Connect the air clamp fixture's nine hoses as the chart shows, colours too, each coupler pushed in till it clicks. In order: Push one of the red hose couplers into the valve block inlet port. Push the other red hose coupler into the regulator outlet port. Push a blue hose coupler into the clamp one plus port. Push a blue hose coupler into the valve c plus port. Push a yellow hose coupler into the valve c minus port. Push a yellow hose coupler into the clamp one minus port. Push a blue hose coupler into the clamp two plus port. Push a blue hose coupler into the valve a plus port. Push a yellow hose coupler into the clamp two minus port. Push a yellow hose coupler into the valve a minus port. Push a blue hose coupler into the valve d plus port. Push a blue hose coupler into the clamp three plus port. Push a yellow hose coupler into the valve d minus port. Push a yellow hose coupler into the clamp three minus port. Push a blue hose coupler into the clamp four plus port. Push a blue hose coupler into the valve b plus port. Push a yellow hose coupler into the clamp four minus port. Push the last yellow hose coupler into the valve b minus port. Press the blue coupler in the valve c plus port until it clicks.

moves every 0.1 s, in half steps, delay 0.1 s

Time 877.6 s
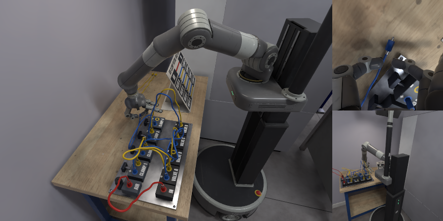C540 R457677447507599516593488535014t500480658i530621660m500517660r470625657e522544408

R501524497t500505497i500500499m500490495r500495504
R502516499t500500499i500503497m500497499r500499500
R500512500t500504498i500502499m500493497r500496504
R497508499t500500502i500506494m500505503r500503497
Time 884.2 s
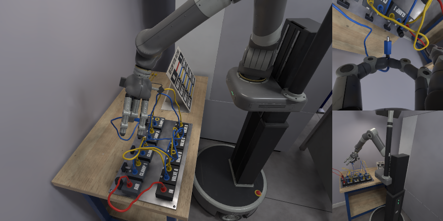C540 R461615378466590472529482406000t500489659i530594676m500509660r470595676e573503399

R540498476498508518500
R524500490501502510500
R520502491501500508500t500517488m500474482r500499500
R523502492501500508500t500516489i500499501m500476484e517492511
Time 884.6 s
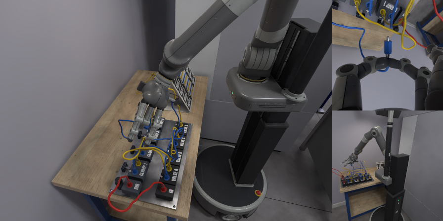C540 R471614369447581474521483404000t500489659i530594676m500509660r470595676e585498402

R521500495500502506500t500513491i500497502m500481488r500497501
R521500493500502506500t500510493m500485491r500497501
R521502495500502506500i500498501r500498501
R524506496500502506500i500501500m500486491r500501500e488484544
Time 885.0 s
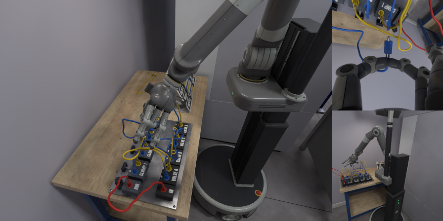C540 R476614367443578475521484403000t500489659i530592677m500509661r470592677e588496405

R524504496500500506500t500510493i500502499e477482557
R526498495501502508500r500502499e482484557
R538496489500502513500
R552500484499502515500t500512492i500501499m500483489
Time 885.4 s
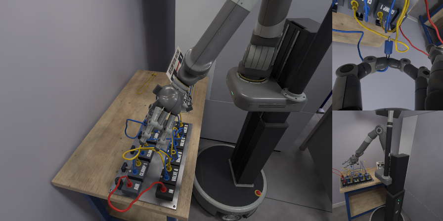C540 R481615366438575476520486403000t500489659i530593677m500510661r470593677e585492416

R555500481500500517500t500513491m500480487
R557504482500502517500t500515489m500478485
R578512480502502518500t500517488i500501500m500476483
R599520474504502518500t500518487m500473481
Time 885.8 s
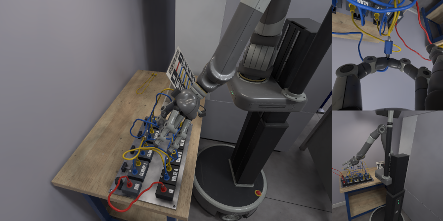C540 R493614362429566477520488403000t500489659i530594676m500509661r470594677e588491420

R607530472505502509500t500519486m500472480
R603540475506500500500
R600544476509498495500
R600546476508498493500e524514458
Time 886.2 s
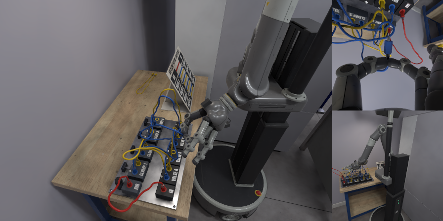C540 R513619357424561479520492402000t500489660i530595676m500509661r470594677e592492414

R596550478507500496500
R583556484504502501500
R554564496501506508500
R530572507494508515500
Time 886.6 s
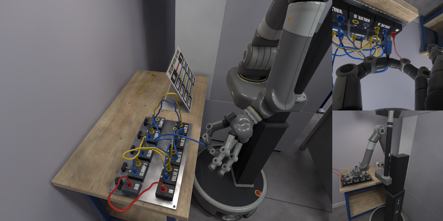C540 R536632352425564482520496402000t500489660i530595676m500509661r470594677e597496402

R511570513492508520500
R500564517493508522500
R493562522491508524500e534598395
R486560522491508524500e545606404
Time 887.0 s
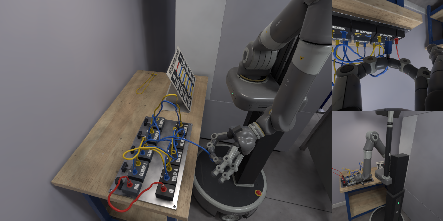C540 R540646355416552485514494401000t500489660i530595676m500509661r470594677e600512378

R474554522493508522500e532604421
R457542523493506517500
R442522522
R435502520499502503500
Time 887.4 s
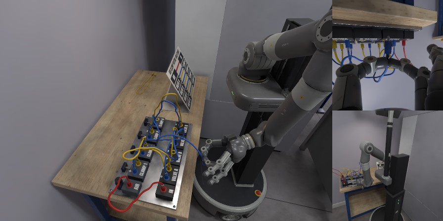C540 R533658359408537487510490401000t500489660i530595676m500509661r470594677e606534360

R436494518
R440494516i500499500m500473480
R444496515502498499500t500517488m500475483
R446496514t500514490i500497501m500480487r500497501
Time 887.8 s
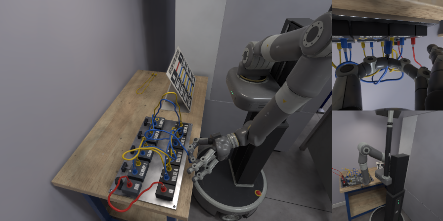C540 R519658363407536488509489401000t500489660i530594676m500509661r470594677e598536359

R448494516t500512492m500483490
R450496515t500510493i500499501m500485491r500498501
R453496512i500501500r500501500e477504501
R457498511
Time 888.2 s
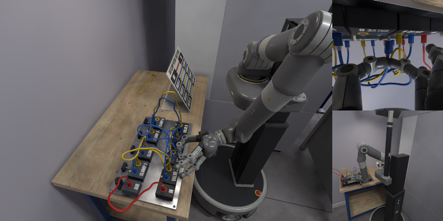C540 R509657366407536488509490401000t500489660i530592677m500509661r470592677e590536360

R463500510i500501499r500502499
R472500510
R482500504i500501499
R491502503
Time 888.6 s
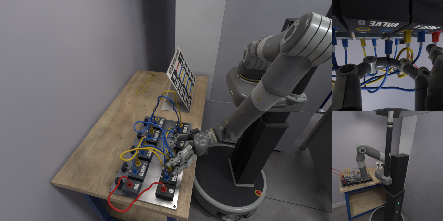C540 R499657368407536488509490401000t500489660i530593677m500509661r470594677e586538360

hold
R498500501
hold
hold
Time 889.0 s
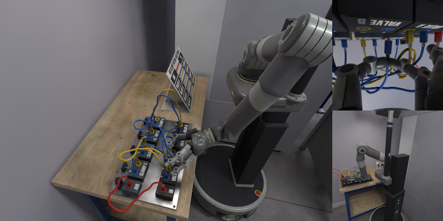C540 R498657369407536488509490401000t500489660i530594676m500509661r470594676e585538360

hold
hold
hold
hold
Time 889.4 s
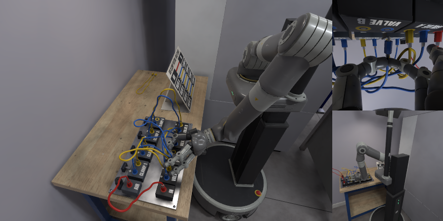C540 R498657369407536488509490401000t500489660i530594676m500509661r470594676e585538360

hold
hold
hold
R503508503
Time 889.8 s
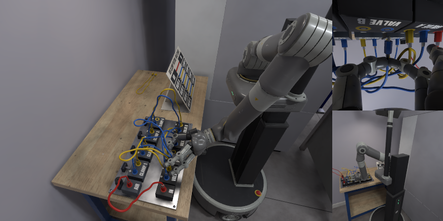C540 R498657369407536488509490401000t500489660i530594676m500509661r470594676e585538360

R504516507
R504512505
hold
hold
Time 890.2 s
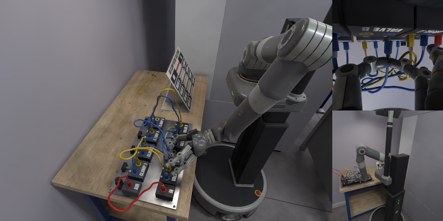C540 R499659369407536488509490401000t500489660i530594676m500509661r470594676e585540359

hold
R498502501
hold
R498504501
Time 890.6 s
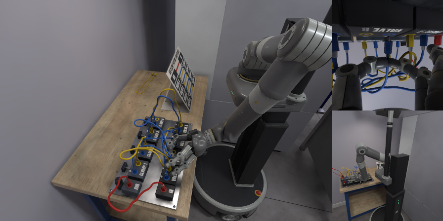C540 R499660369407536488509490401000t500489660i530594676m500509661r470594676e585540359

R500508500
R500508500
R500506500t500511492m500484490
R506506498t500513491m500481488
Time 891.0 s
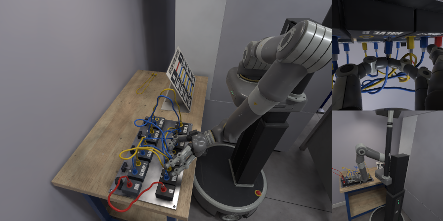C540 R499661370407536488509490401000t500489660i530594676m500509661r470594676e584541358

R514504497t500515490m500479486
R518504496t500516488m500477484
R517508494t500518487m500474482
R511514496t500519485m500472479
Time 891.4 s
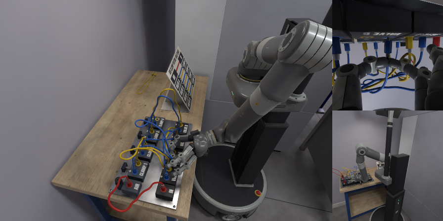C540 R501660369407535488509490401000t500489660i530594676m500509661r470594676e586541358

R505518496
R503520497
R504522494
R504522494t500519486
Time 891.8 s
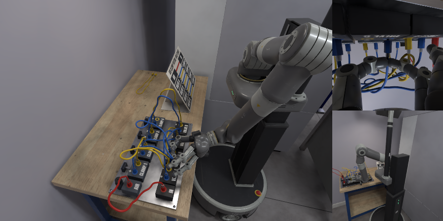C540 R502661370407534488509489401000t500489660i530594676m500509661r470594676e586543357

hold
hold
hold
Ri500501500m500473480r500501500
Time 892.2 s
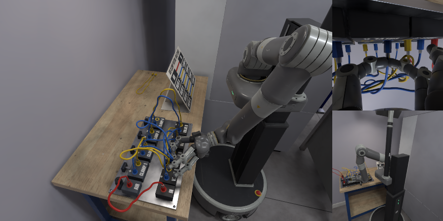C540 R502662369407535488509490401000t500489660i530594676m500509661r470594676e586543357

Rt500512490i500508496m500481486r500508496
Rt500498497i500517491m500498495r500520489
Rt500489498i500522487m500510499r500522487
Rt500487500i500517489m500512501r500519487
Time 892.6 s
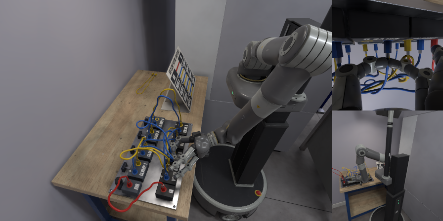C540 R502662369407535488509490401000t500488658i530606671m500510659r470607670e586543357

Rt500486501i500514490m500514502r500513490
Rt500487503i500509492m500506501r500508493
Rt500494501m500501500
R500500500t500500501
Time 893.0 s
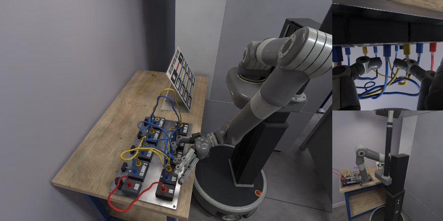C540 R502664369407536488509490401024t500475657i530623659m500522660r470624658e586544357

Ri500505496r500503497
Rt500503500i500505496
Rt500502500
hold
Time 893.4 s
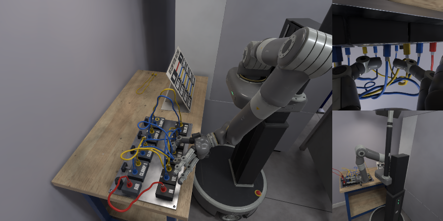C540 R502664369407536488509490401022t500476658i530623658m500521660r470622660e586544357

hold
R504496501r500504496
R513492500
R528488501e523490500
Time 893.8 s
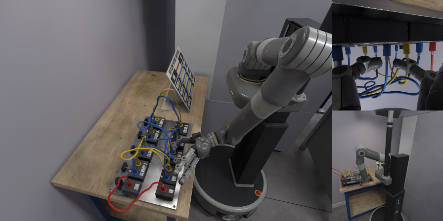C540 R503663369407536488509490401021t500477658i530625657m500521660r470622660e586544357

R540484501r500503497e532484502
R552480499e538476506
R564476497
R575472495
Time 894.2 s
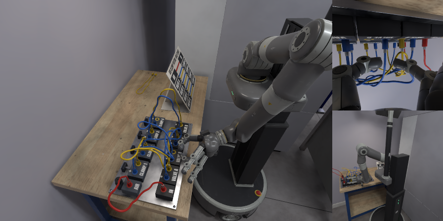C540 R513660369408536487510490401021t500477658i530625657m500521660r470621660e592540358

R580466492500502500500r500503497
R576458488498506501500
R568450489497514503500
R545440491495526504500r500503497
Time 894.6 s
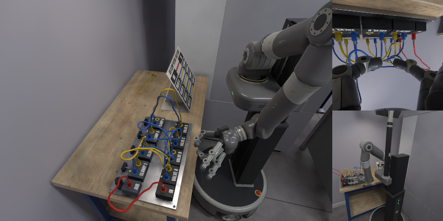C540 R530651367407536490507489401021t500477658i530625657m500521660r470620661e602530363

R525432492491538505500
R506424494489546506500r500503497
R501420496487550505500r500503497
R497418497487554505500r500503497
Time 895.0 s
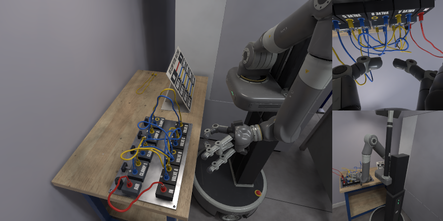C540 R535635366407533514479482404021t500477658i530625657m500521660r470619662e605517373

R495418498487554505500r500506494
R494418496485552505500
R495418498485552505500
R493418498484554503500
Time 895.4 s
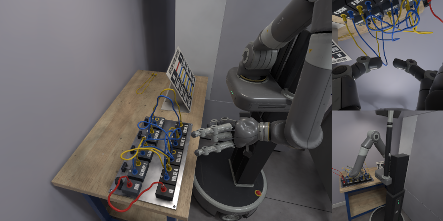C540 R535617366418534545445470422021t500477658i530625657m500521660r470618663e602509382

R491420499484554503500
R489424504484552503500
R485430512482550504500
R481438519480550505500
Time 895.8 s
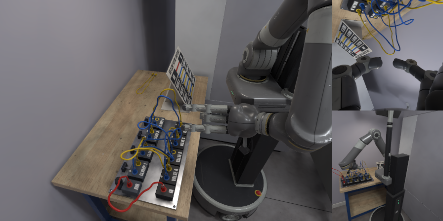C540 R534600367440541569420461454021t500477658i530625657m500521660r470619662e598505387

R477446527480550505500
R474450530480550505500
R473454537480548505500
R467464552480544505500
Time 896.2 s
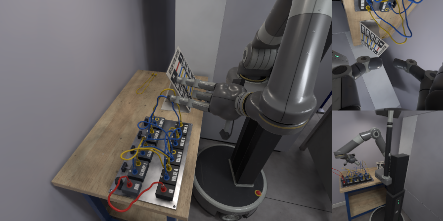C540 R530589373467552579411455493021t500477658i530625657m500521660r470619662e593502392

R458474567482542504500
R446484584483538506500
R438494597483536506500
R438498604481534507500
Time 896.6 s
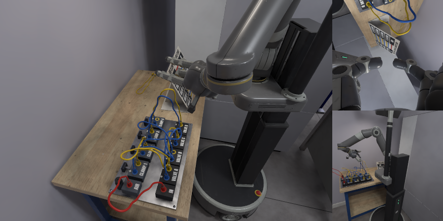C540 R520584389490562578416453527021t500477658i530625657m500521660r470619662e587498401

R439498606482532508500
R438498604482530508500
R438498604482530508500
R438498604481532511500
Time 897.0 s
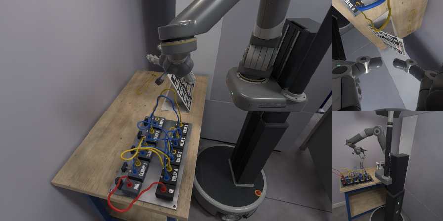C540 R507584412505572569429454553021t500477658i530625657m500521660r470619662e581495411

R439496606481532511500e481496530
R441496605481530513500
R440498603482530515500
R439498606482530515500
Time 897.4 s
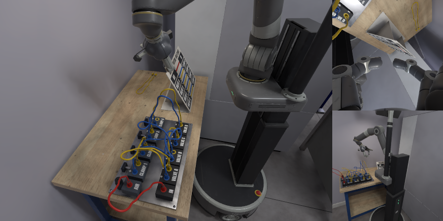C540 R494584435514582555449459575021t500477658i530625657m500521660r470619662e575495418

R439498606482528515500
R441498605482528517500
R443498604482528517500
R441498605483528519500
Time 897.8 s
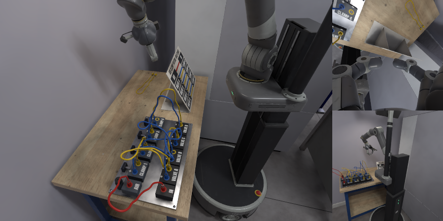C540 R480584458516590539472466590021t500477658i530625657m500521660r470619662e566497423

R441500605483528519500
R443504604482528521500
R442508602483528523500
R443518600485530524500
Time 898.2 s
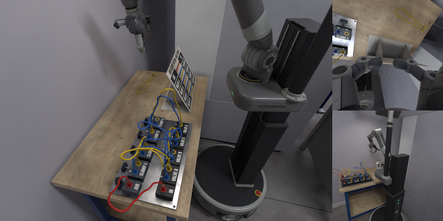C540 R467584481511597523498477597021t500477658i530625657m500521660r470619662e554501432

R446534595485530524500
R454554581486526522500
R463572566489520518500
R473592543494512513500
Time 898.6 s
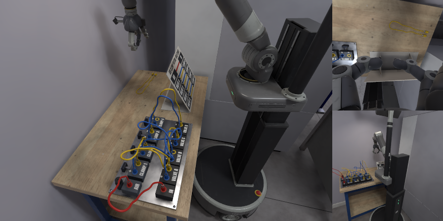C540 R456594501500599512521489597021t500477658i530625657m500521660r470619662e542509443

R481606525498504507500
R485616518
R487618517
R489618517
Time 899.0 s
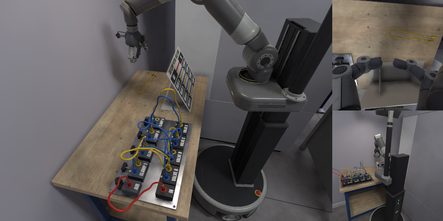C540 R452614508497599510525492596021t500477658i530625657m500521660r470619662e533517448

R489618517
R488620515
R486620515
R487618513501500502500
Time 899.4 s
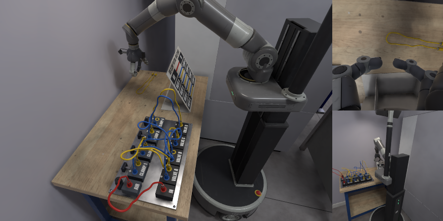C540 R449643513497599510525492596021t500477658i530625657m500521660r470619662e524529453

R489614512
R493600509
R493582504
R496556499
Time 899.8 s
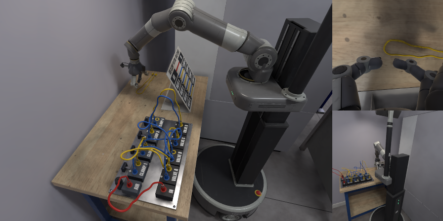C540 R447666517496599510526491596021t500477658i530625657m500521660r470619662e517543458

R499532496
R501514496
hold
hold
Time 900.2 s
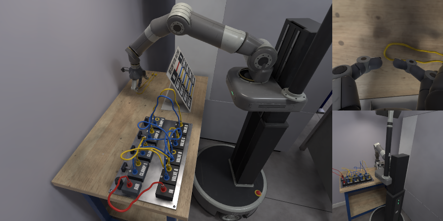C540 R447672517496599510525491596021t500477658i530625657m500521660r470619662e515548460

hold
hold
R500516500t500503500m500496500
R497532499t500504498i500499501m500494497r500505496
R497538499t500503500i500500499m500497500r500506495
